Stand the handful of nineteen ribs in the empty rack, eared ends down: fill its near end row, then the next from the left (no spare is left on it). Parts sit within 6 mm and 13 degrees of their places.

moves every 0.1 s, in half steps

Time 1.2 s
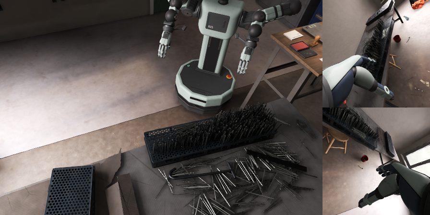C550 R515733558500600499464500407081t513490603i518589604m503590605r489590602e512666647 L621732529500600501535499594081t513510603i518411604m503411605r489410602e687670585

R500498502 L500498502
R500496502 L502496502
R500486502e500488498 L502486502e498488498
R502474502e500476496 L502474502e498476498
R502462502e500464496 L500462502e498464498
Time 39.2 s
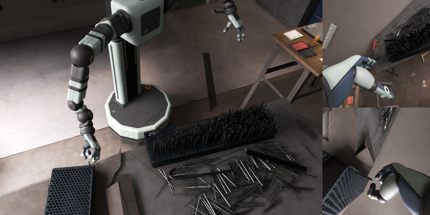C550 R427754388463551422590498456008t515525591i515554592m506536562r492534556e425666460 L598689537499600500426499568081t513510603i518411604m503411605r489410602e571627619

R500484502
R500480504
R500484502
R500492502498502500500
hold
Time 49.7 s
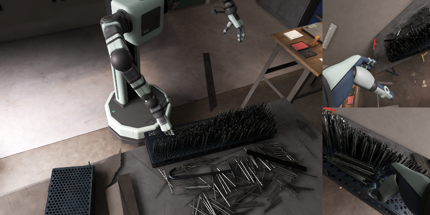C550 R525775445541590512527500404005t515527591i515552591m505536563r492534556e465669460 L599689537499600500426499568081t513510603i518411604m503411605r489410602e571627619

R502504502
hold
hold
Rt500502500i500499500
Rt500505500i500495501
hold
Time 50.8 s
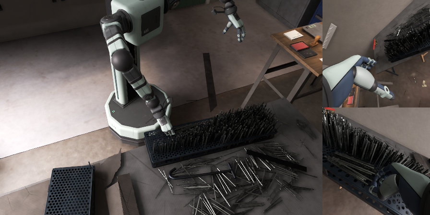C550 R525775445541590511526500404000t515532591i516545593m505536562r492534556e465670460 L599689537499600500426499568081t513510603i518411604m503411605r489410602e571627619

Rt500503497i500497497m501500498r500500498
Rm501500497
Rt501504498i501496498r500500497
R498498502500500502500m500500497
R500492502497500508500m500500497r500500498
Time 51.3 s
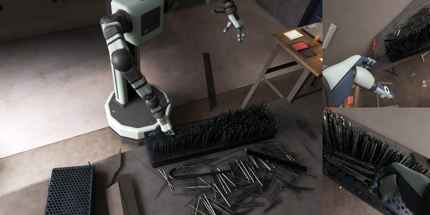C550 R525775445540591511526500403000t515532591i516545592m506536559r492534553e465670460 L599689537499600500426499568081t513510603i518411604m503411605r489410602e571627619

R502482502493498513500t500504498r500500498
R504472500488496521500
R506468497486492525500m500501498r500501498
R511466493481488526500
R513466491477484528500
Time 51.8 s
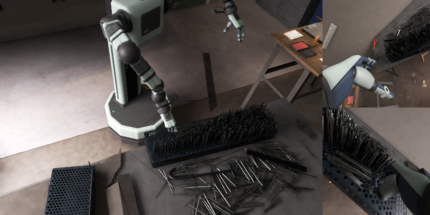C550 R526768444521598501533494406000t515532591i516545592m506537556r492535550e472663463 L599689537499600500426499568081t513510603i518411604m503411605r489410602e571627619

R515466493477482528500
R517468494477482526500
R518468496477482526500
R518468498477482526500
R522468500477482526500
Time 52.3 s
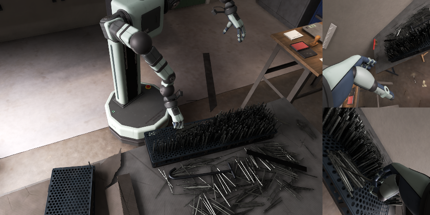C550 R531760442499599483551486415000t515532591i516545592m506537556r492535550e484656471 L599689537499600500426499568081t513510603i518411604m503411605r489410602e571627619

R522472502479482526500
R524474502479482526500
R524474504477482526500
R525476507477482526500
R527476509477482526500
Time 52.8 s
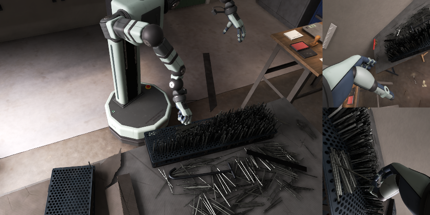C550 R537753442480591463567485428000t515532591i516545592m506537556r492535550e495653482 L599689537499600500426499568081t513510603i518411604m503411605r489410602e571627619

R527478511477482526500e536508538
R523476510477480526500e533506537
R506460505480482524500
R484434498480484522500
R463416490482486520500
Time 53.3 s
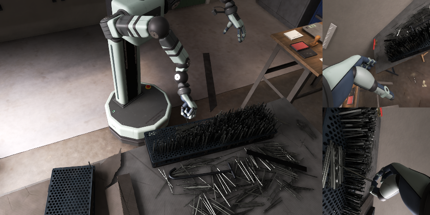C550 R539742443469576443581489442000t515532591i516545592m506537556r492535550e501650491 L599689537499600500426499568081t513510603i518411604m503411605r489410602e571627619

R445412485484488519500
R430422473488490515500
R417438464491492511500
R408462455495496508500
R402482450497498506500
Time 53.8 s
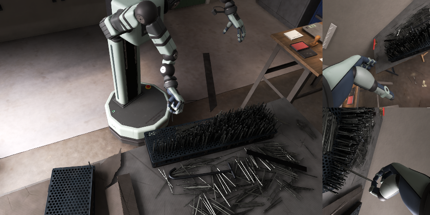C550 R519725434466567434586494449000t515532591i516545592m506537555r492535550e489633490 L599689537499600500426499568081t513510603i518411604m503411605r489410602e571627619

R401494446498498504500e424482450
R401498446498498502500
R401498446498498502500
R403496448
R403496448498498502500
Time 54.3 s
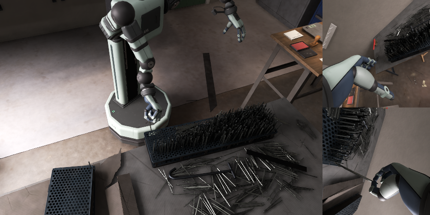C550 R493725419465565432587495450000t514532591i516544592m506537555r492535550e467629479 L599689537499600500426499568081t513510603i518411604m503411605r489410602e571627619

R403496446
R403498446498498502500
R403496446
R403496446498496502500
R405496446t501504499r500500499
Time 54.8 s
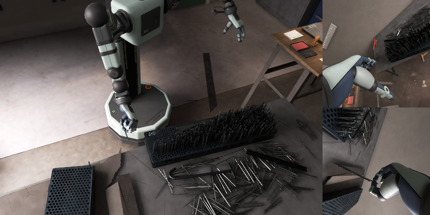C550 R467724405465562430588496452000t514532591i516544592m506537555r492535550e443629474 L598689537499600500426499568081t513510603i518411604m503411605r489410602e571627619

R405496446498498502500
R405496446498498502500
R403496446498498502500
R403496446498498502500e451528489
R403496446496498502500e453530489
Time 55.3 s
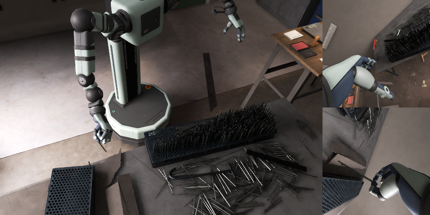C550 R442723390465561429589497454000t515532591i516544592m506537555r492535549e430634472 L599689537499600500426499568081t513510603i518411604m503411605r489410602e571627619

R405496448496498502500e457534490
R414496455e465534491
R427496461498498502500e471530491
R452496475498500502500e481522492
R473496487498500502500e488514497
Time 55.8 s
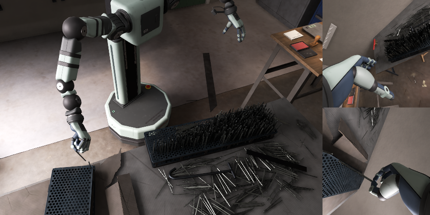C550 R423723380465559427589497455000t515532591i516544592m506537555r492535549e421641470 L598688537499600500426499568081t513510603i518411604m503411605r489410602e571626619

R484496494
R490496497
Rt502504497
hold
R500498502
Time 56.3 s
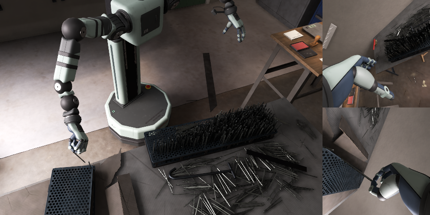C550 R422723379465559427589498455000t516532591i516544592m506537555r492535549e420643470 L598689537499600500426499568081t513510603i518411604m503411605r489410602e571627619

hold
R500500502
R500518502502500504500
R500538502501498508500
R502554504501498510500
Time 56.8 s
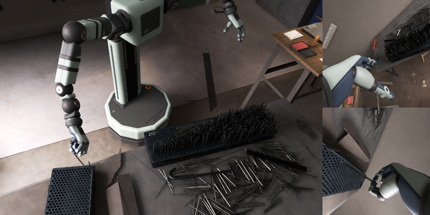C550 R422728379463558427590501456000t516532591i516544592m506537555r492535549e420645469 L598689537499600500426499568081t513510603i518411604m503411605r489410602e571627619

R503562508501498510500
R505558513
R505552515
R507536513500498502500
R505522511
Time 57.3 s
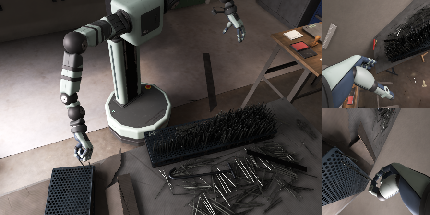C550 R423742381461556427590506457000t516532591i516544592m506537555r492535549e420654465 L598689537499600500426499568081t513510603i518411604m503411605r489410602e571627619

R503512508
R501508506
hold
hold
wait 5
R502496504t499504498
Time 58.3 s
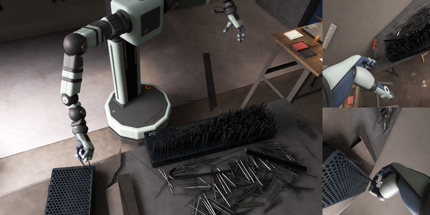C550 R423743382461557427590506457000t516532591i516544592m506537555r492535549e420656464 L598689537499600500426499568081t513510603i518411604m503411605r489410602e571627619

Re494500501
hold
hold
hold
R500498504498502498500
R498498504498502496500
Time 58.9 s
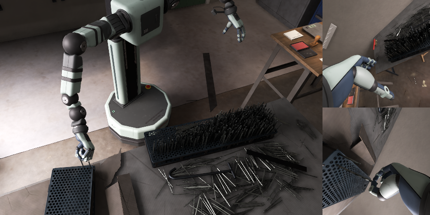C550 R423743382461556427590505456000t515532591i516545592m506537555r492535549e419655465 L598689537499600500426499568081t513510603i518411604m503411605r489410602e571626619

R498498504497500494500
R498498504497500494500
R498498504497500494500
R498498504496502496500
R498498504496502496500
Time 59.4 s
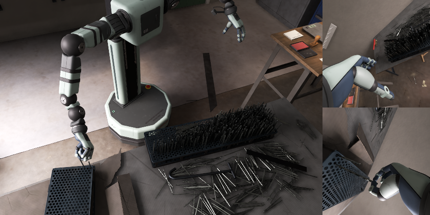C550 R423743382464556426590499456000t515532591i516545592m506537555r492535549e417657465 L598689537499600500426499568081t513510603i518411604m503411605r489410602e571627619

hold
R500498502498500498500
hold
hold
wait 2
R500496502500500498500
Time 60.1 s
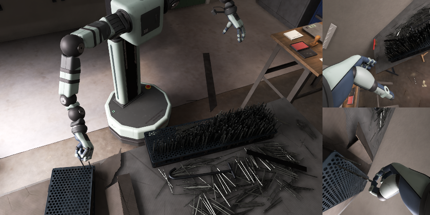C550 R423744382464556425589497455000t515532591i516545592m506537555r492535549e416658465 L598689537499600500426499568081t513510603i518411604m503411605r489410602e571627619

R500496502501500494500
R500498502501500494500
R500498502501500494500
R500496502501500494500
hold
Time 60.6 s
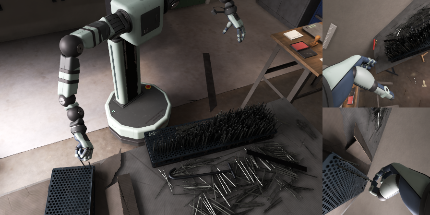C550 R423744382467559426589493455000t515532591i516545592m506537555r492535549e415658466 L598689537499600500426499568081t513510603i518411604m503411605r489410602e571627619

R500498504498500498500
hold
R500498502500500498500
hold
hold
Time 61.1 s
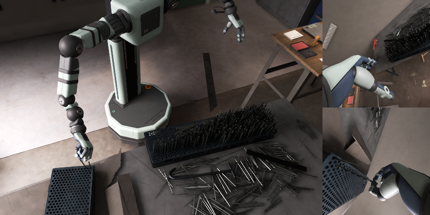C550 R423744382468559426589492455000t515532591i516545592m506537555r492535549e414659466 L598689537499600500426499568081t513510603i518411604m503411605r489410602e571627619

hold
R499498506504500500500
R501498508508500501500
R501500506
R500502502504500500500
R500508500
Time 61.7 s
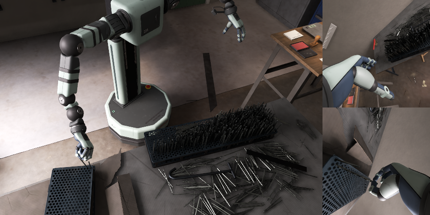C550 R423744383468562428589494455000t515532591i516545592m506537555r492535549e415658466 L598689537499600500426499568081t513510603i518411604m503411605r489410602e571627619

R500510502
R500510504
R500504502
R500502502
hold
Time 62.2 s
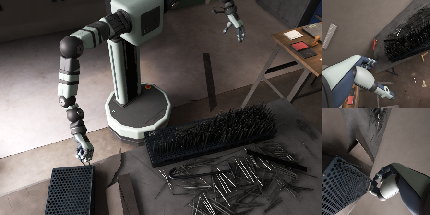C550 R423747383468562429589494455000t515532591i516545592m506537555r492535549e415660465 L598689537499600500426499568081t513510603i518411604m503411605r489410602e571626619

hold
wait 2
R500498504
R499498506498500502500
hold
hold
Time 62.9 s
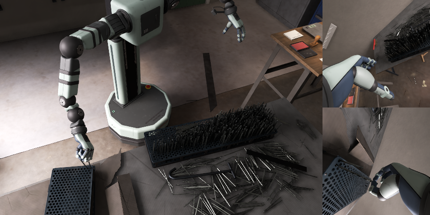C550 R423747383467561428589494455000t515532591i516545592m506537555r492535549e415660465 L598689537499600500426499568081t513510603i518411604m503411605r489410602e571627619

R501498506498500500500
hold
R499498506498500502500
R500498504496500502500
R499500506
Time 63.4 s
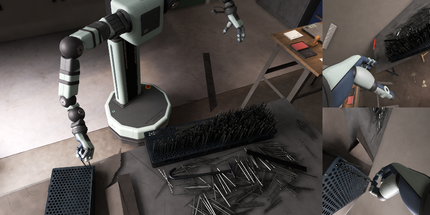C550 R423747384467559427589494455000t515532591i516545592m506537555r492535549e415660465 L598689537499600500426499568081t513510603i518411604m503411605r489410602e571627619

R499504506
R499508506
R500510504
R502510504
R502508504
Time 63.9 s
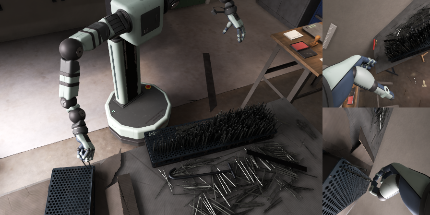C550 R423750385467559427589494455000t515532591i516545592m506537555r492535549e414662465 L598689537499600500426499568081t513510603i518411604m503411605r489410602e571627619

R500504502t501503498i500496497
R500502502
hold
R500498504
hold
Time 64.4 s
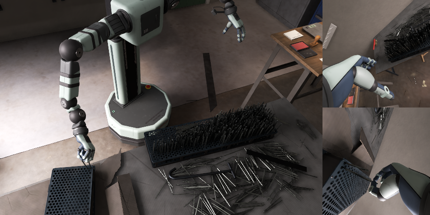C550 R423751385467559427589494455000t515531591i516544592m506537555r492535549e413663465 L598689537499600500426499568081t513510603i518411604m503411605r489410602e571627619

hold
R501502506496500502500
R501506508492500501500
R501510510490500501500
R501508510490500501500
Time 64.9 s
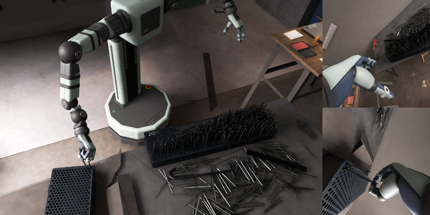C550 R423752386466555424589493455000t515531591i516544591m506537555r492535549e412666465 L598689537499600500426499568081t513510603i518411604m503411605r489410602e571627619

R501508510490500501500
R501508510490500501500e483522506
R503506510492500501500e483522506
R501506510492500501500
hold
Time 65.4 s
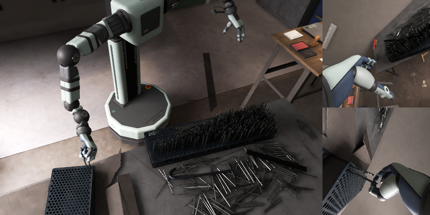C550 R424755388466549420589490456000t515531591i516544591m506537555r492535549e409671466 L598689537499600500426499568081t513510603i518411604m503411605r489410602e571627619

hold
hold
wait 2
R498498504t500503499i500497499
Rt500501500i500499500
Rt500499500i500501500
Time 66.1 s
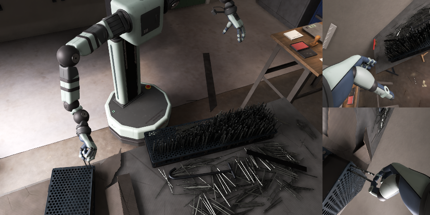C550 R423755388466549420589490456000t515531591i516544592m506537555r492535549e408672467 L598689537499600500426499568081t513510603i518411604m503411605r489410602e571627619

hold
Rt500498500i500502500
Rt500496500i499506500m500500502r500499502
Rt500493500i499509500m500501503r500499504
Rt500495500m500500505r500499505
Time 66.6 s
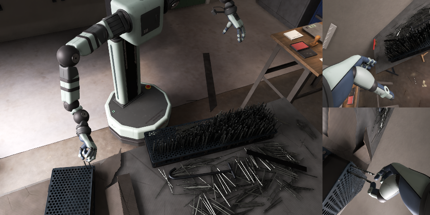C550 R423755388466549420589490456006t515526591i515551592m506538558r492534552e408672467 L598689537499600500426499568081t513510603i518411604m503411605r489410602e571627619

Rm500499504r500500504
Rm500499504
hold
Rr500500501
hold
R500494502
R500490502
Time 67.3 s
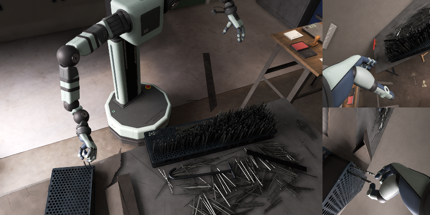C550 R423755388466549420589490456008t515524591i515554592m506537562r492534555e408672467 L598689537499600500426499568081t513510603i518411604m503411605r489410602e571627619

R500484502
R500480504
R500484502
R500492502
hold
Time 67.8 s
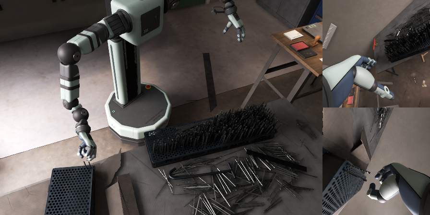C550 R423752388466549420589490456008t515524591i515554592m506537562r492534555e410669466 L598689537499600500426499568081t513510603i518411604m503411605r489410602e571627619

hold
hold
R501482508t499497500i499504500
R506464517t499493501i499507500
R525450529504504496500t499491501i499510500
R542448540511508491500t498490500i499511500
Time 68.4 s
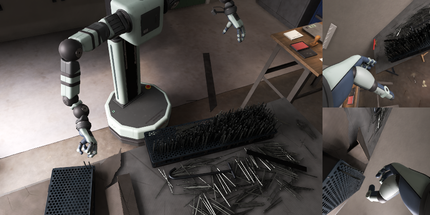C550 R426746391466550421589490455017t514519592i514560592m506537562r492534555e414661465 L598689537499600501426499568081t513510603i518411604m503411605r489410602e571627619

R564462548516512483500t499489501i499511502e529430509
R577482554520514480500t499488505i499511506e519446512
R585494555524516476500i499509506e515456512
R587496553524516476500e515466510
R589496553524516476500t500497502e509474509
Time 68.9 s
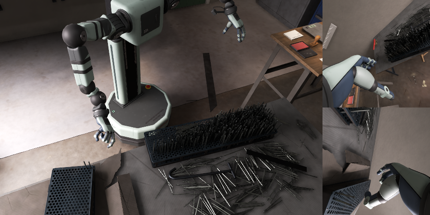C550 R446742404468569436580483442039t513505596i512576598m506537562r492534555e420647468 L598689537499600500426499568081t513510603i518411604m503411605r489410602e571626619

R589496555524516476500e507482507
R587496555524516476500e508492501
R585496553524516478500e513500495
R583496552526516478500
R583498552526516476500
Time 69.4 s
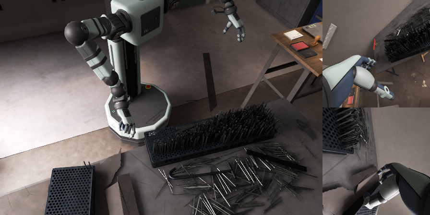C550 R469742418477587457566482427041t513503598i512576598m506537562r492534555e423645468 L598689537499600500426499568081t513510603i518411604m503411605r489410602e571627619

R583498552524518476500
R583498552524518476500
R585498553524518476500
R585498553524516476500e569498493
R583500552524516476500e565502494
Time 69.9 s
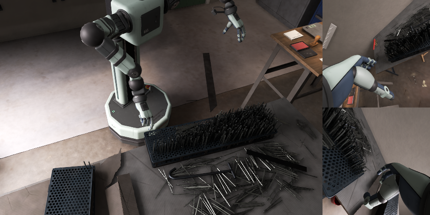C550 R493742432493598480551486415041t513503598i512576598m506537562r492534555e440644465 L599689537499600500426499568081t513510603i518411604m503411605r489410602e571627619

R581502552524516476500e564502498
R582512548524518476500e565512496
R578528546524518476500
R571552539524516476500
R559570530522514478500
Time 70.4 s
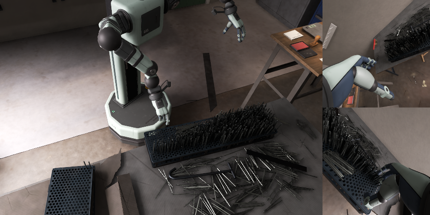C550 R514749444512599501535497406041t513503598i512576598m506537562r492534555e455648463 L599689537499600500426499568081t513510603i518411604m503411605r489410602e571627619

R544574520516512481500
R529568513512508485500
R515548508509504491500
R508526505505502494500
R504512502
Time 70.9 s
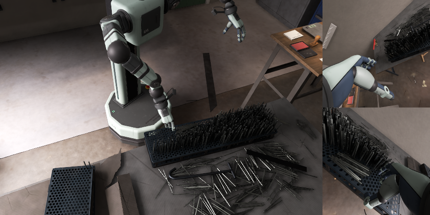C550 R522764448523597510529503404041t513503598i512576598m506537562r492534555e462660461 L599689537499600500426499568081t513510603i518411604m503411605r489410602e571627619

R502508502500502498500
hold
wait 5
R498500500
hold
hold
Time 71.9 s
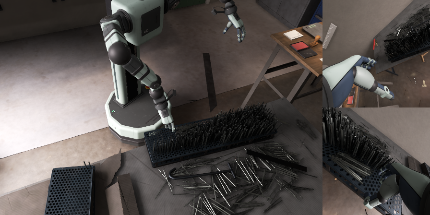C550 R522765448524596510528503404041t513503598i512576598m506537562r492534555e463662460 L599689537499600500426499568081t513510603i518411604m503411605r489410602e571627619

hold
R509506515
R519512530
R530518545
R533520551
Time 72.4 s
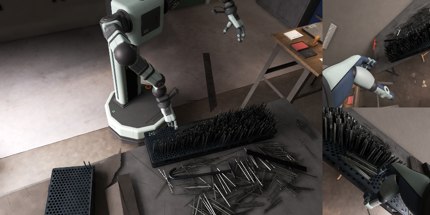C550 R527768454524596510528503404041t513503598i512576598m506537562r492534555e469664462 L599689537499600500426499568081t513510603i518411604m503411605r489410602e571627619

R530518545
R519516532
R508514519500502500500
R501512508
hold
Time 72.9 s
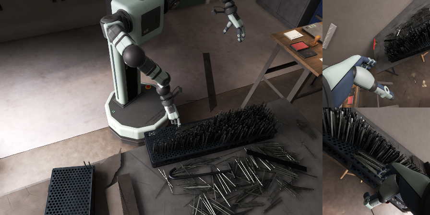C550 R531772460524596510527503404041t513503598i512576598m506537562r492534555e477668464 L599689537499600500426499568081t513510603i518411604m503411605r489410602e571627619

hold
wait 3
R500504502
R500510504
R498510502
R494506501
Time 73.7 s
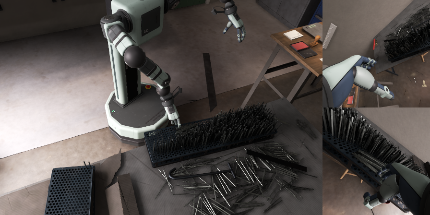C550 R531773460525596510527503404041t513503598i512576598m506537562r492534555e478669465 L599689537499600500426499568081t513510603i518411604m503411605r489410602e571627619

R490506499
R486506499i500500501
R480506498
R474504497
R470506497502502502500
